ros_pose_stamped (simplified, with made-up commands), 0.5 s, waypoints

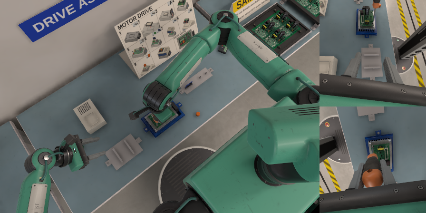R 391 65 208, 0 1 -100, 100 5 0, 32. L 426 312 223, -13 -72 -68, -98 18 -1, 48. Base. Camera 174 228 1064, 27 -22 -94, -62 -79 1
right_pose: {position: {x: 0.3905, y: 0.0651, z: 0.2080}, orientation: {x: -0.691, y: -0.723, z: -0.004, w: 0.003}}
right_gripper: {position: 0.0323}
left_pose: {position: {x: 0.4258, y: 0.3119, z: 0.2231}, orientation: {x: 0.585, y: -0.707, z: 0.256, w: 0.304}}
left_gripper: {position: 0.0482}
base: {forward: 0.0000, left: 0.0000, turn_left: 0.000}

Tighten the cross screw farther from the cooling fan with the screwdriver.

right_pose: {position: {x: 0.3921, y: 0.0633, z: 0.2032}, orientation: {x: -0.965, y: -0.263, z: -0.004, w: 0.003}}
right_gripper: {position: 0.0125}
left_pose: {position: {x: 0.4260, y: 0.3118, z: 0.2231}, orientation: {x: 0.585, y: -0.707, z: 0.256, w: 0.304}}
base: {forward: 0.0000, left: 0.0001, turn_left: 0.000}
